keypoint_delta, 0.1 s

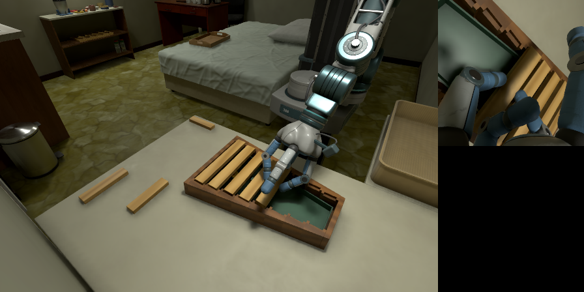R 142 440 405, -44 84 -33, -79 -18 59, 23, tips 0 -22 159, 107 0 151, 0 20 159, 23 0 98. Base. Camera 507, -1 63 78, 100 1 0

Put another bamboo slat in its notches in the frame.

R503503502486495505510501488t500507497i499500500m500489495r500500500 B500500500
